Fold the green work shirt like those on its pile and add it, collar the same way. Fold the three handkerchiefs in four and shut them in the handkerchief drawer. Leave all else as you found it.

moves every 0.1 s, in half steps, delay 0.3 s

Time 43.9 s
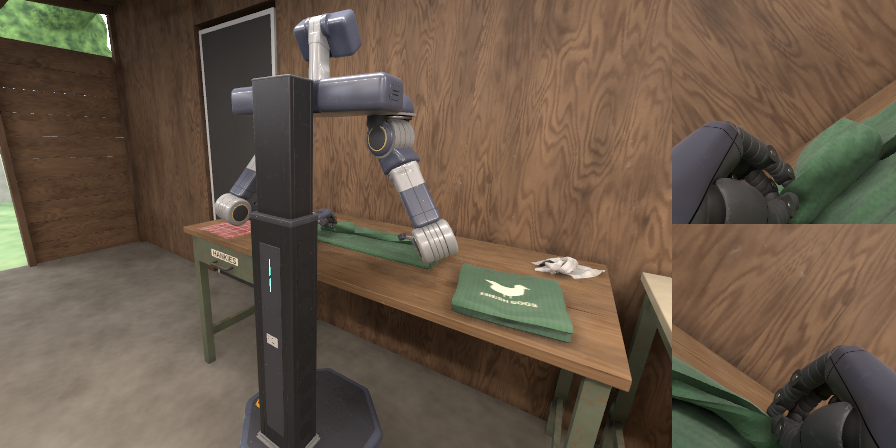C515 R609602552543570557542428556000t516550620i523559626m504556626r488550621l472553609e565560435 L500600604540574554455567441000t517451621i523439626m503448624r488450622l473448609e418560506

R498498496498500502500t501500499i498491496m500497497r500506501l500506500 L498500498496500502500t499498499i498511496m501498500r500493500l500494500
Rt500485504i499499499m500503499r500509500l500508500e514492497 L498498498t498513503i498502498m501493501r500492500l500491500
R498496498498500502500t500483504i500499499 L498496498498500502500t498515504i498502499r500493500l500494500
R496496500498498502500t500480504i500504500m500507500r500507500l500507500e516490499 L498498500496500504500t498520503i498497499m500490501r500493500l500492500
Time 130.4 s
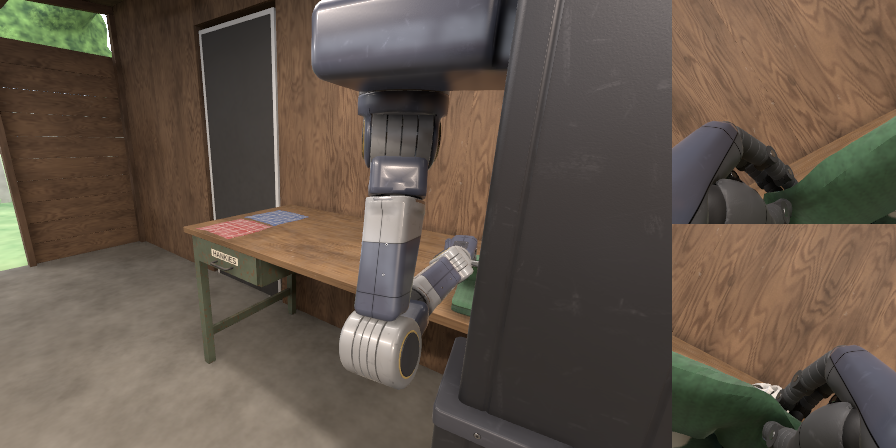C515 R641581427518570569540430559002t520543623i521561627m504559626r487553622l472554610e665556310 L595581452539571559472570435000t509453621i522440626m504435627r487447622l472445609e517570346

R487520477 L487520477504500498500e509486462
R489520478504502498500 L489520476502500498500e495488474
R489518480 L489520480502500498500e474494495
R489518482502502498500 L489520482e460496508
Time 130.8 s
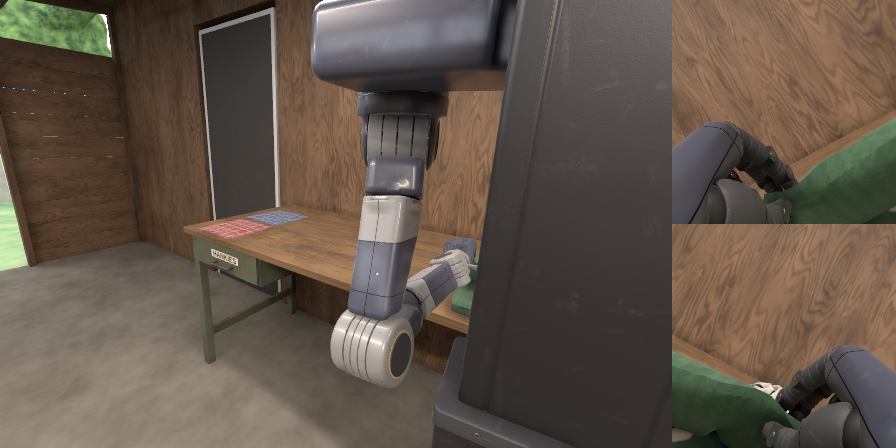C515 R640584424518568571540429558002t520543623i521561627m504559626r487553622l472554610e665556309 L593584449539569561472572436000t509453621i522440626m504434627r487447622l472445609e516568341

R491520482502500498500 L489520482502498498500e460496510
R491520482502500498500 L489518484504498496500e466496511
R491518482502502500500 L489518484e470496509
R491518484502502500500 L491518484502500498500e474496507
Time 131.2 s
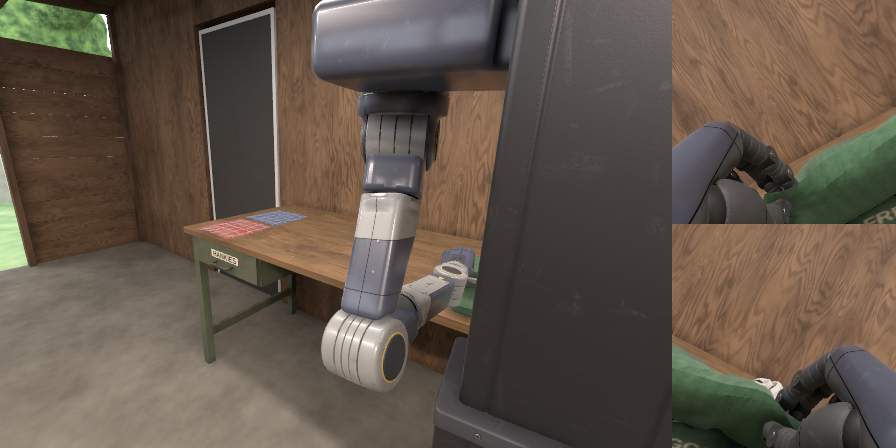C515 R638588420520567572539427556002t520543623i521561627m504559626r487553622l472554610e664556307 L592588445540568562473573437000t509453621i522440626m504434627r487447622l472445609e509567341

R491518484502500498500 L491516484
R493516486502500498500 L491518486502500500500
R493516486502500500500 L491518486502500498500
R493518486502500500500 L493516486502500498500
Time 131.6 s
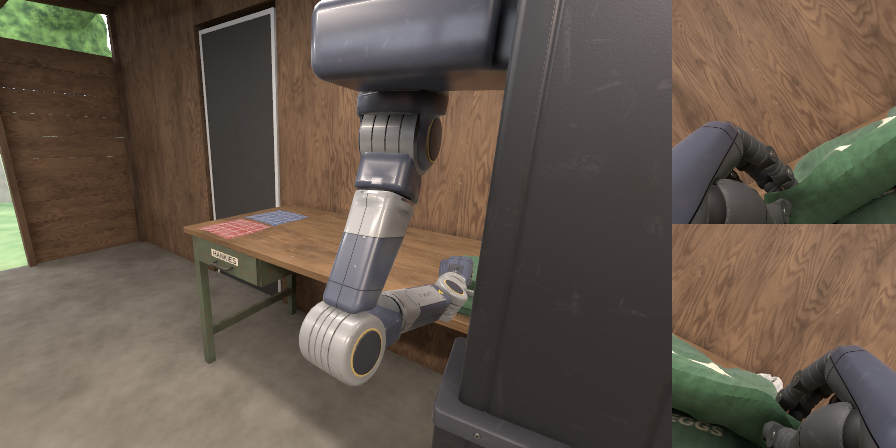C515 R636593416521565573539426555002t520543623i521561627m504559626r487553622l472554610e664557307 L589592441541566563475575439000t509453621i522440626m504434627r487447622l472445609e503566343

R491518486e519490533 L493516486
R492516488502502498500e532480557 L492514488502500500500
Re520486543 L494510494
hold
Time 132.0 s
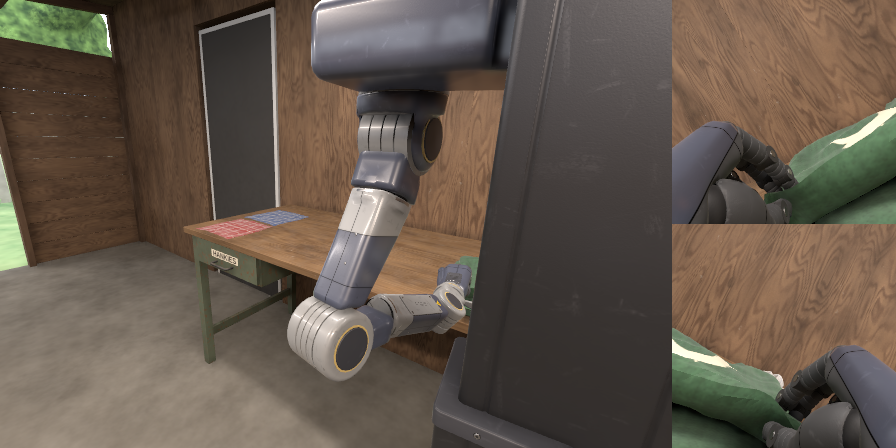C515 R635596414521564574539425554002t520543623i521561627m504559626r487553622l472554610e665556310 L588596439541565564475576440000t509453621i522440626m504434627r487447622l472445609e500566344

L498498498
hold
hold
hold
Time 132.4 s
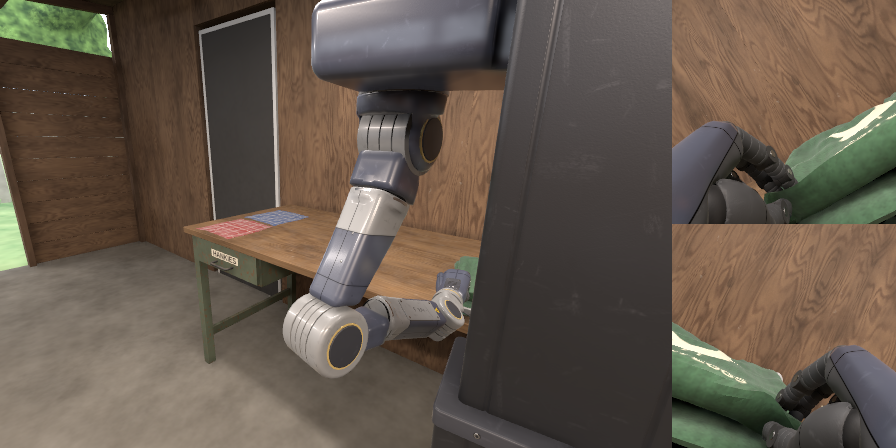C515 R634598413522563574539424553002t520543623i521561627m504559626r487554622l472554610e668555315 L587598438541564565475576440001t509453621i522440626m504434627r487447622l472445609e499565344

R500498500t498515494i499485495m500494498l500501500 L500498500t511470482i497525488m501518492
R500496500t497505497i500491496m500497498r501502500l500504500 L500496502502500498500t508486494i498515494m501513495r500497500l500496500
R500494500t496493500i500498498m500501499r501507500l501506500 L500494502t506507502i498503498m500506497r500492500l500494500
R500494502502500500500t496491501i500499499l500506500 L500494502t505514503i497499499m500505497l500494500
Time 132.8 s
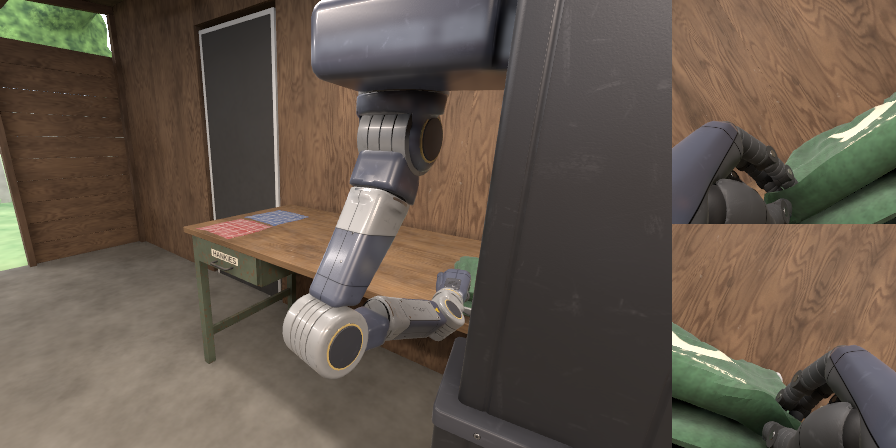C515 R634597413522563574539424553002t520543623i521561627m504559626r487554622l472554609e668555315 L588597438541564565475576440001t510453621i524440626m504434628r487447622l472445609e499565344

R500494502t496488501i500505500m501506500r500510499l500509500 L500494502t506518503i499494499m500500498r500491500l500493500
R500494500t497490501m501505500r500505500 L500494500i499495500m500499499r500496500
R500494500t498491500i500507500m500506500r500506500l500508500 L500494500t501511500i500493500m500494500r500494500l500492500
R500494502498500500500t500497500i500503500m500503500r500503500l500504500 L500494500498500500500t499504500i500497500
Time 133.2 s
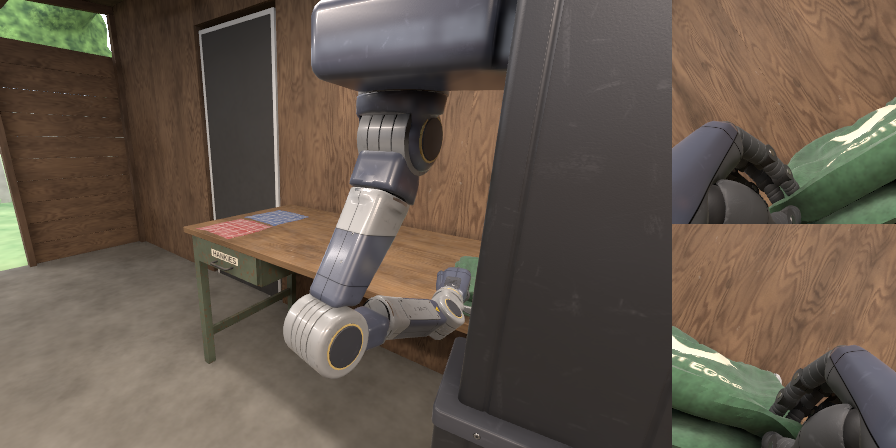C515 R634597414522563575539424552013t516533624i521561625m504562625r488561622l472562610e668554315 L588596439542563565475577441013t515466624i521439625m504438625r487438622l472438609e499566345

R500494500t501496500i500505500m500505500r500506500l500506500 L500494500t499503500i500495500m500494501r500494500l500493500
R500494500498498500500t501498500r500504500 L500496500498500502500t499502500i500496500m500495500r500495500l500495500
R498494498498498502500t500495500i500505500m500505500r500506500l500506500 L500494498t500504500i500495500m500495500r500495500l500495500
R498494498498500502500t500497500r500503500l500503500 L498494498498500502500
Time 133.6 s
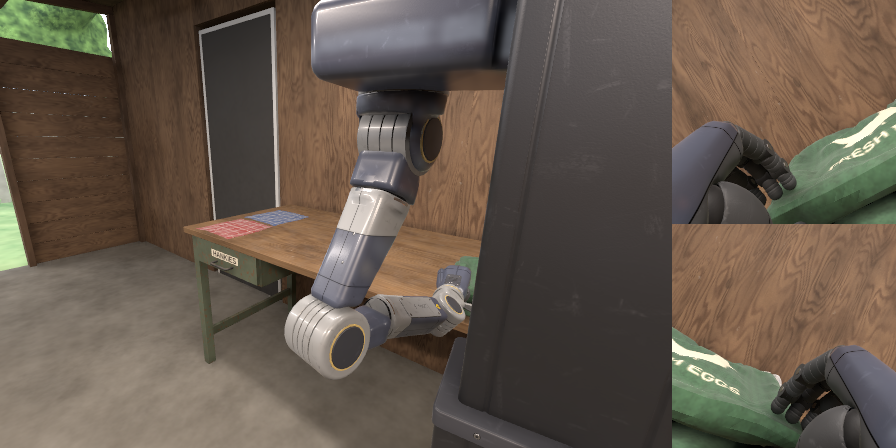C515 R635595414522563574539425553027t515525624i521567626m504568625r488568622l472570610e669554315 L588595439541564565475576440029t515476624i521432625m504432625r487432622l472430609e500566344

R498494498498500502500t500495500i500505500m500505500r500505500l500505500 L498494498t500504500i500495500m500496500r500496500l500496500
R498494498496500502500t500497500m500503500r500503500l501503500 L498496498496500502500t500504500m500496500r500496500l500496500
R498496496t500496500i500504500m500504500r500504500l501504500 L496496496t500504500i500496500m500496500r500496500l500496500
R496496494496500500500t500497500i500503500r500503500 L496494494496502502500t500504500i500497500m500497500r500496500l500496500
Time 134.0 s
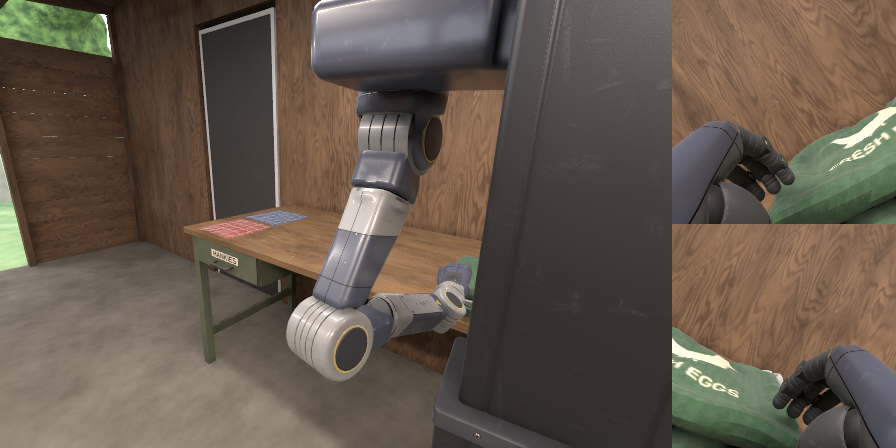C515 R634594414520565573539426555037t515521624i521573626m504573625r488574622l472576610e669553315 L588594439541566564474575439038t515480624i521427625m504427625r487426622l472424610e501565343

R496494494496498502500t500497500i500503500m500503500r500503500l500503500 L496496494496502502500m500498500
R496494492496498502500t500497500m500502500 L496496492496500502500t500502500i500498500m500498500
R494496492496500502500 L494496492496500502500
R494496492496500502500i500501500r500501500 L494496492496500502500
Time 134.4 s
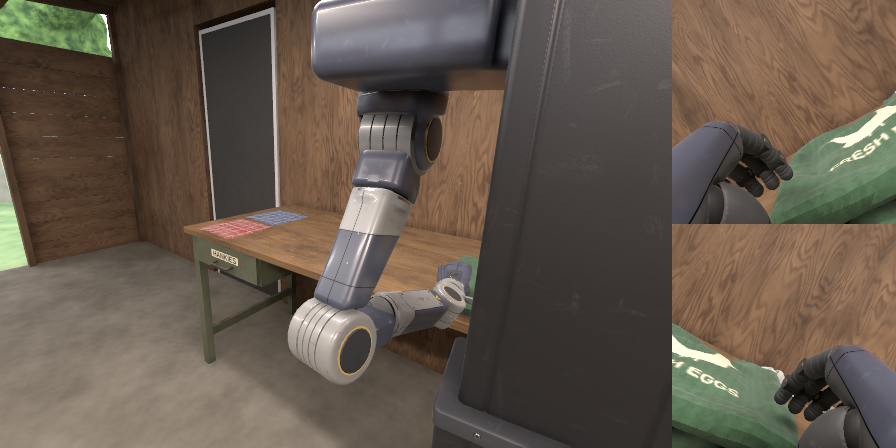C515 R634594413519568571540428557046t515517624i521577626m504577625r488578622l473580610e670552314 L588594438540568561473572437047t515484624i521422625m504422625r487421622l472419610e501564340

R494496490496498502500 L492494492496500502500
R494494490496498502500 L494494490496500502500
hold
R498498498498500500500 Le496500500
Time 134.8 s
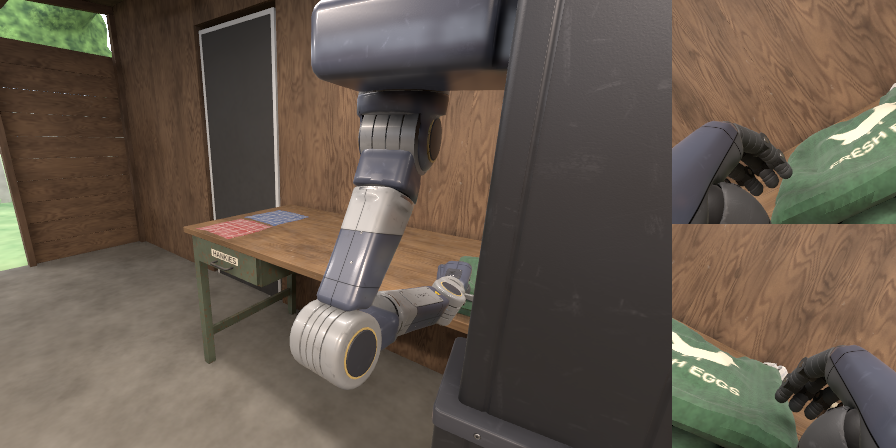C515 R633593411518570569541431560049t515515624i521579626m504579625r488579622l473581610e671551313 L586593436539571559472570434049t515485624i521421625m504421625r487421622l472419610e503563336

Rm500501500l500501500 Lt500501500l500499500e488502510
R496496496498500502500 L496498496496502502500e494500502
R494494492496500502500 L494494494494502504500e511494482
R494490492494498502500 L494492490494500504500
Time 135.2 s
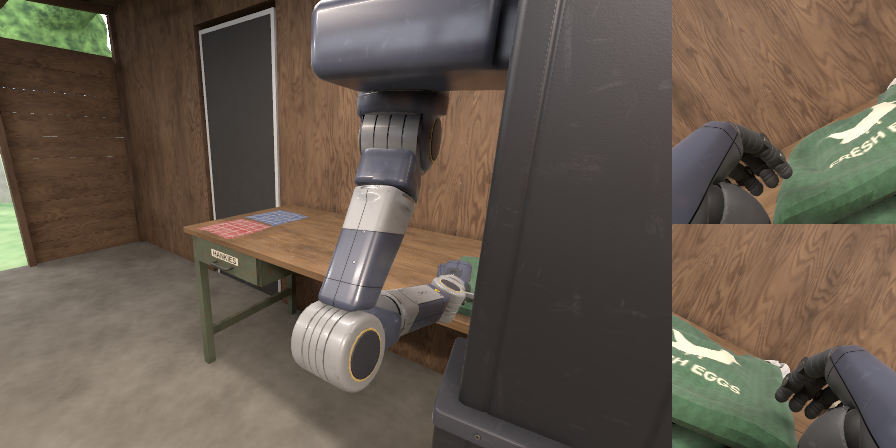C515 R633593411517572568541432561049t515515624i521579626m504579625r488579622l473582610e672550313 L586593436538572558471569433049t515485624i521421625m504421625r487421622l472418610e502563336

R496488492494498504500 L494488492494500504500e529488467
R496486494494498504500 L496484496494500504500e521492479
R496486494492498504500 L496484496494500504500e506496490
R496484496492500504500 L494482496492500504500e481504513
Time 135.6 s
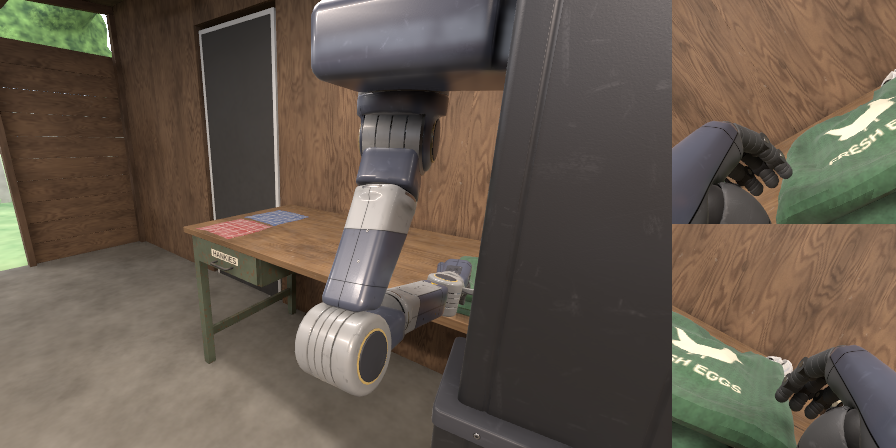C515 R632591409515574565542436564050t515515624i521579626m504580625r488579622l473582610e673549312 L585591434536576554469565430050t515486624i521421625m504421625r487421622l472418610e507561331

R498480498492500504500 L496482496492502504500e459512536
R498478500490498504500 L498480500490502506500e458516548
R498476500488498504500 L500476502488502506500e470516549
R500474502488498506500 L502474502488502506500e482516547
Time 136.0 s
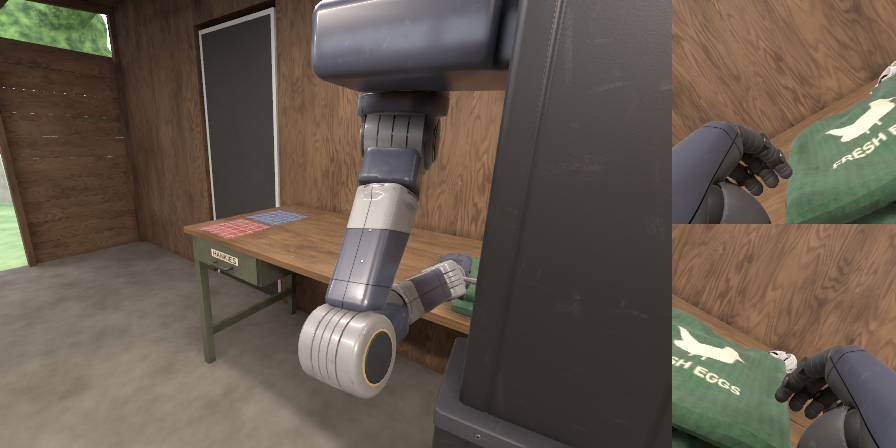C515 R632588408512579560543441568050t515515624i521579626m504580625r488580622l473582610e674547311 L585588433535580550467560427050t515486624i521421625m504421625r487421622l472418610e503561333

R502472504488496506500 L504472504488500508500
R504468506486496505500 L504468506486500507500
R506466508486498507500 L504466508486502507500
R504464510486498507500 L504466508486502507500
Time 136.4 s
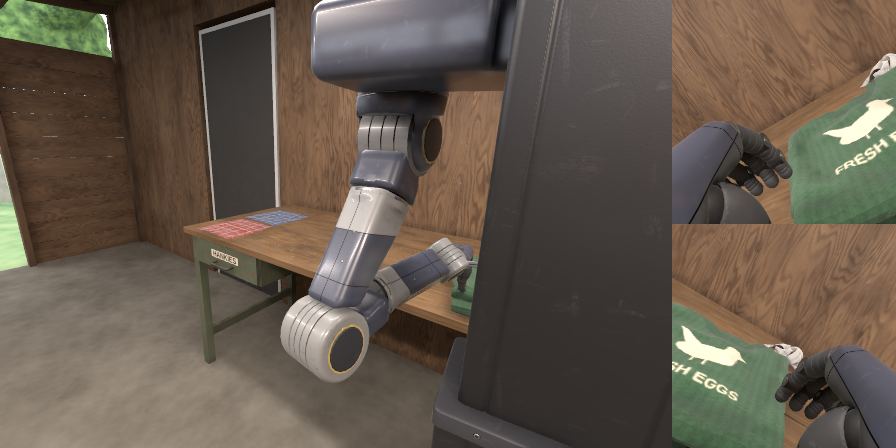C515 R632582409507585552544451575050t515515624i521579626m504580625r488580622l473582610e677544312 L585582434530586540463550422050t515486624i521421625m504421625r487421622l472418610e499565344

R504464512484496505500 L504464510486502509500
R506464512484496505500 L506464512484502509500
R507464514484498507500 L507462514484502507500
R507462516484498507500 L507462516484500507500
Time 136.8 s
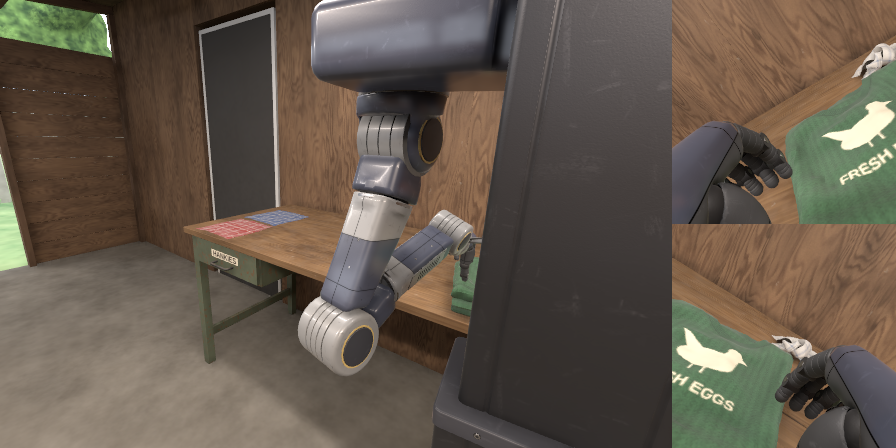C515 R633575411502591542544461581050t515515624i521579626m504580625r488580622l473582610e680540316 L586575436526591531459540418050t515486624i521421625m504421625r487421622l472418610e506571353

R507462516486496507500e519460533 L507464518484500509500
R507464516486496507500 L507464518486502509500
R509464518484498507500 L507464518486502507500
R509464518484498507500 L509464518484502507500
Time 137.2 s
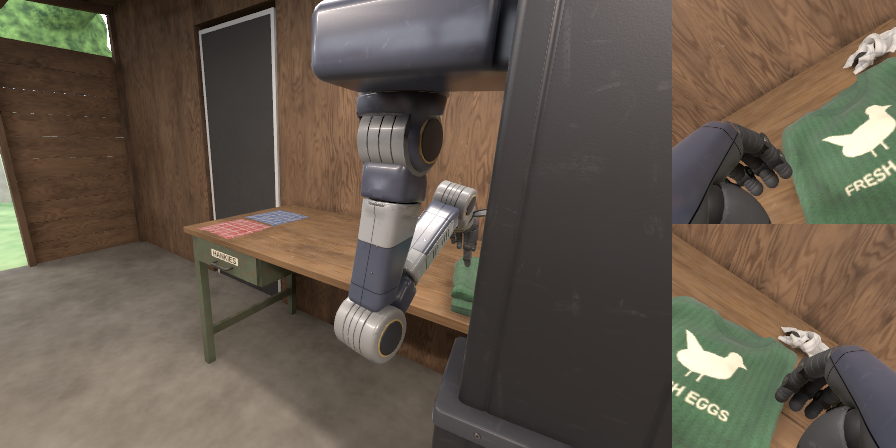C515 R635567414496595531544474586050t515515624i521579626m504580625r488580622l473582610e684533322 L588567439520596519456526414050t515486624i521421625m504421625r487421622l472418610e521575368

R509464518486496505500 L509464520484500509500
R509464520486496505500 L509464520486500509500
R509466520486498507500e507456530 L509464520486502507500
R506476512490500506500e505470518 L505474514490502506500
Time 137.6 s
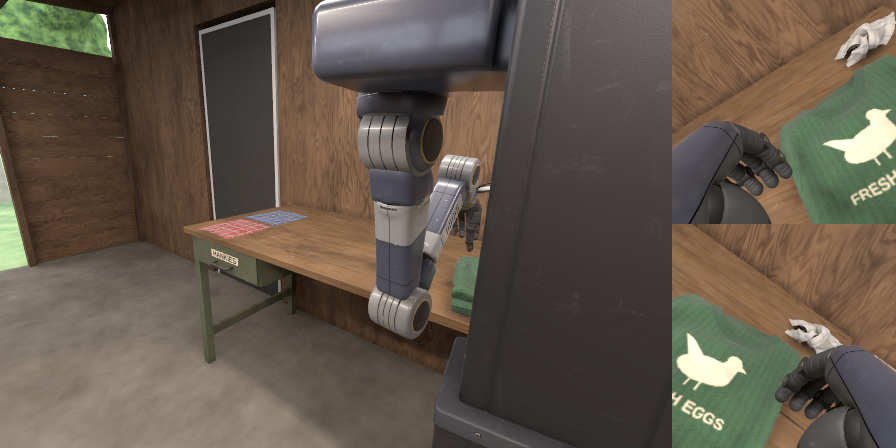C515 R637559419490598518543488590050t515515624i521579626m504580625r488580622l473582610e687524329 L591559444513599506454512412050t515486624i521421625m504421625r487421622l472418610e536574384

R500488504
hold
hold
hold
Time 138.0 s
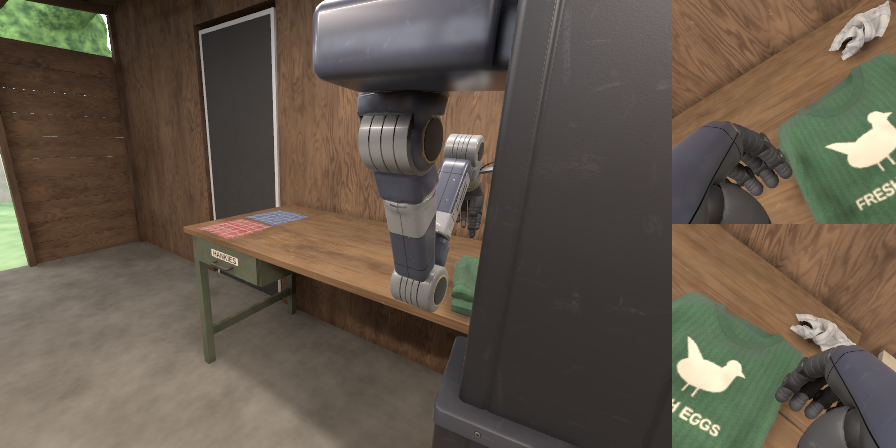C515 R638555421486598512542495590050t515515624i521579626m504580625r488580622l473582610e688518334 L592554446510600500453505412050t515486624i521421625m504421625r487421622l472418610e544569393

B503504497
B509512491
B516523484
B523533477
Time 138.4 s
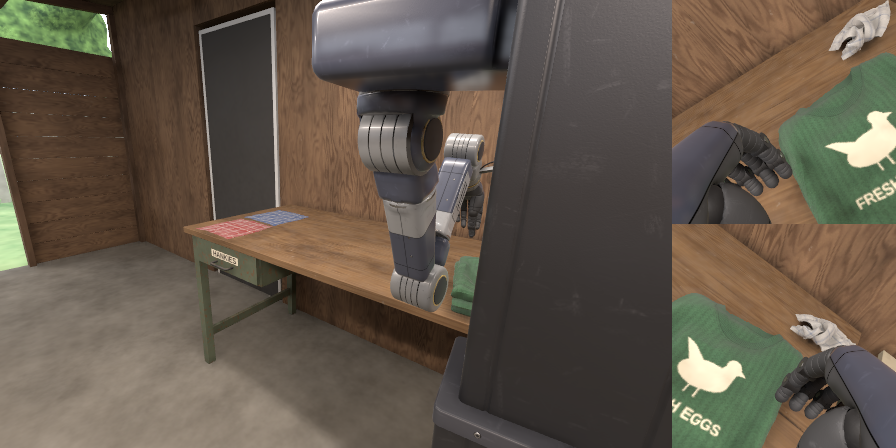C515 R639554421486598512543495590050t515515624i521579626m504580625r488580622l473582610e688518334 L592554446510600501452505412050t515486624i521421625m504421625r487421622l472418610e544569394

B530541472
B534546468
B536549465
B537549464
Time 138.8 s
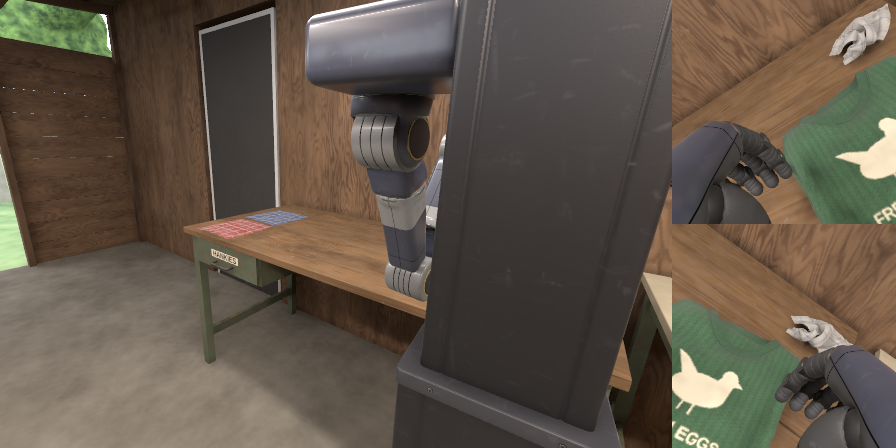C515 R638555431487598513549495587050t515515624i521579626m504580625r488580622l473582610e681518341 L593554459510600500447505415050t515486624i521421625m504421625r487421622l472418610e542569410

B536547466
B532543469
B526536474
B520528480
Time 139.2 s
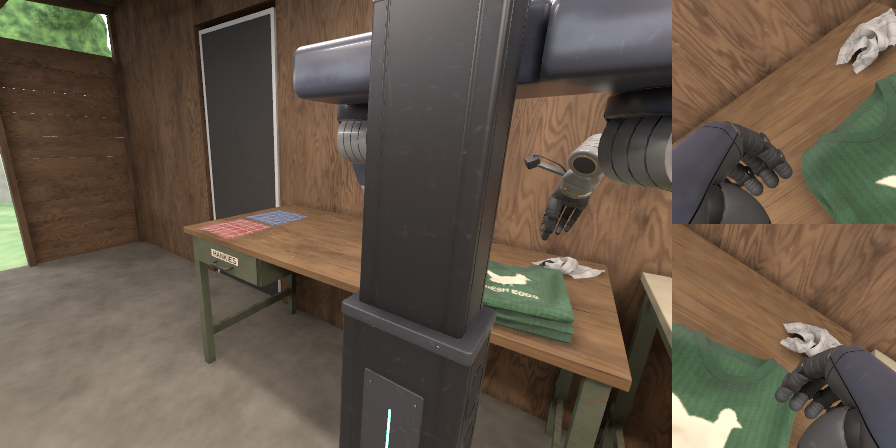C515 R638555447489598514558495582050t515515624i521579626m504580625r488580622l473582610e671518352 L596555480510600499438505422050t515486624i521421625m504421625r487421622l472418610e541569436

B513518487
B506508494
B506502497
B515502496
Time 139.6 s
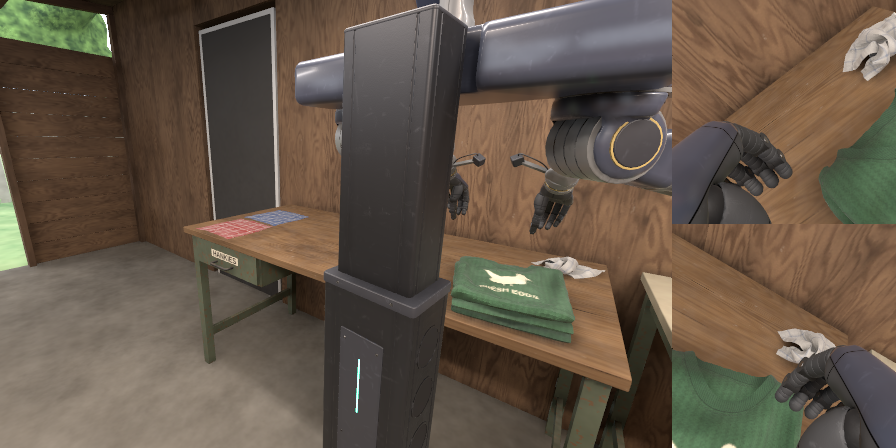C515 R639555457490598515563495578050t515515624i521579626m504580625r488580622l473582610e666518360 L599555493510599498433505426050t515486624i521421625m504421625r487421622l472418610e541569452

B527505492
B537508489
B545510487
B549510486
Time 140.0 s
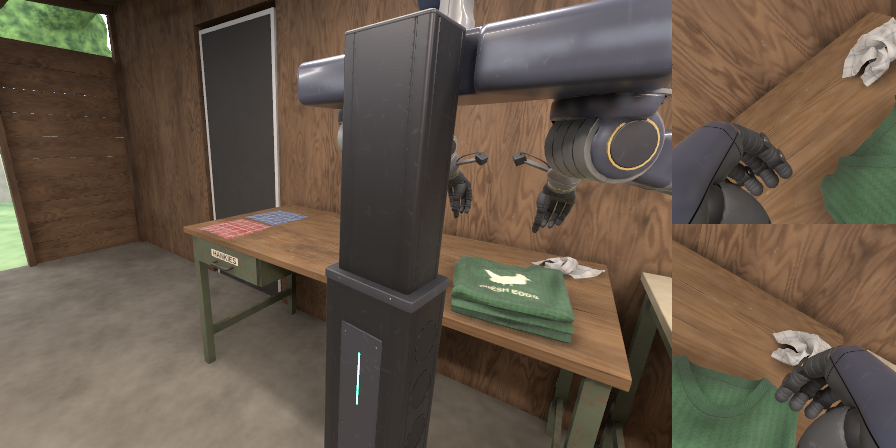C515 R645554460490598516564494576050t515515624i521579626m504580625r488580622l473582610e669518364 L606554496510600499432506427050t515486624i521421625m504421625r487421622l472418610e545569458

B549510486
B547509486
B542508488
B534507490
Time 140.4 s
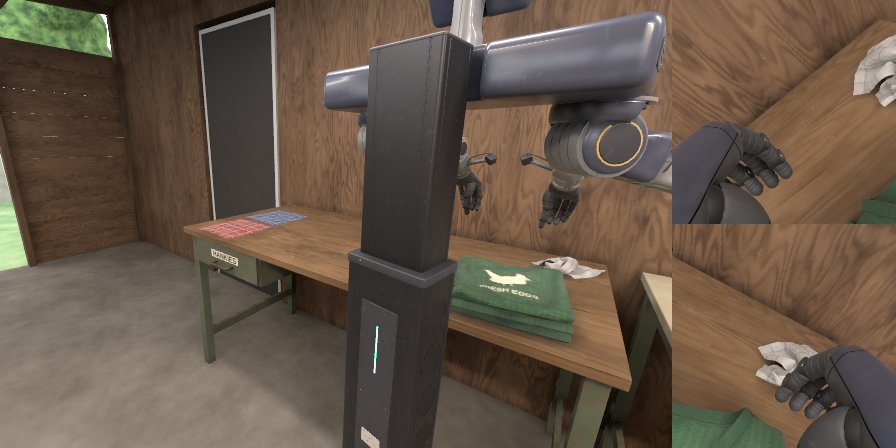C515 R660555476490598515568495574050t515515624i521579626m504580625r488580622l473582610e679518376 L623555514509600497429505430050t515486624i521421625m504421625r487421622l472418610e560569475

B524505493
B513502496
hold
hold
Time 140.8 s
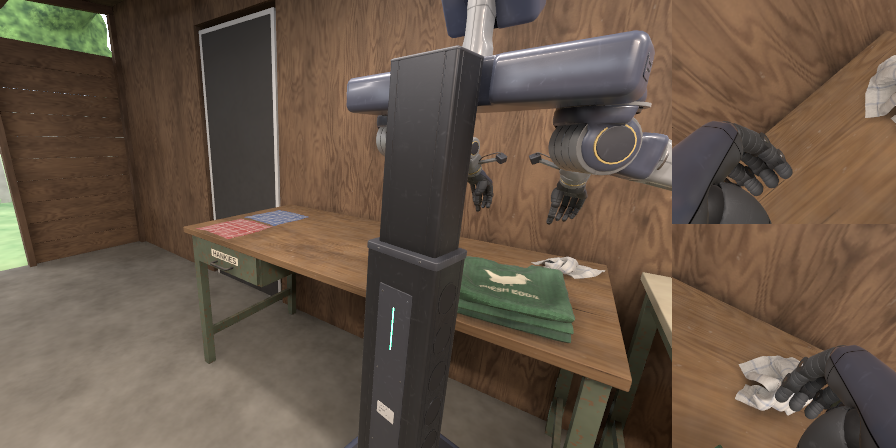C515 R670555484491598516569495572050t515515624i521579626m504580625r488580622l473582610e688518385 L634555523509600497427505432050t515486624i521421625m504421625r487421622l472418610e571569488

hold
hold
hold
hold
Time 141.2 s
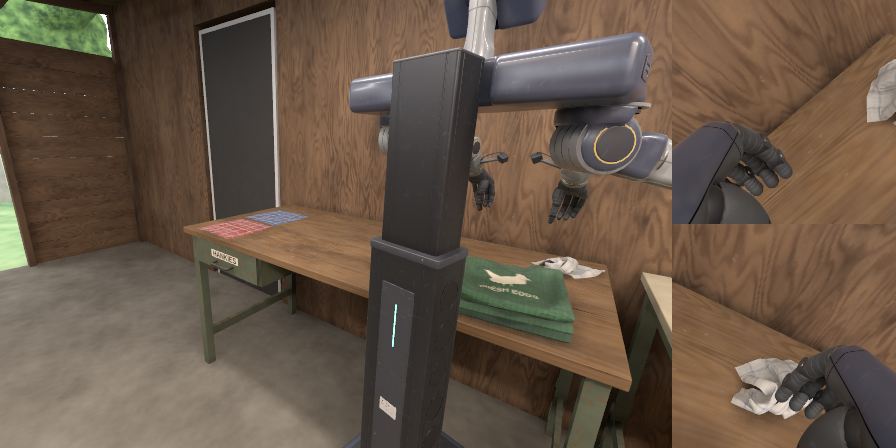C515 R669554483491598516570494572050t515515624i521579626m504580625r488580622l473582610e688518385 L634554522510600497427505432050t515486624i521421625m504421625r487421622l472418610e572569488

hold
hold
R524512507498500498500t500501500i500499500r500499500l500499500 L524512499502508500500t500498500l500501500
R551528518496502498500r500498500l500498500 L552528504502516502500t500499500r500501500l500502500
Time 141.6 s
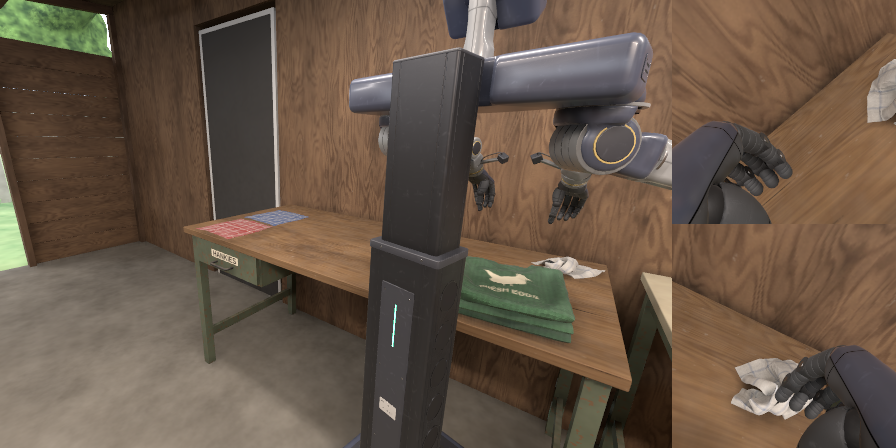C515 R670555484491598516570495572050t515515624i521579626m504580625r488580622l473582610e688518386 L634555523509600497427505432050t515486624i521421625m504421625r487421622l472418610e572569489

R561534522496502498500t501506500i500497500m500499500 L564534506502518502500t500494500i500503500m500501500
R561534522496502498500t500503500m500497500r500498500e500504510 L562534504502518500500t500498500m500503500r500502500l500502500
R559532520496502496500t500505500i500497500m500498500l500498500e502498512 L560532502502518500500t500492499i500504500m500502500
R559530518496502496500t501511498i500493499m500496499r500498500l500497500e501500514 L558530502502516500500t500499500i500502500m500503500r500503500l500502500
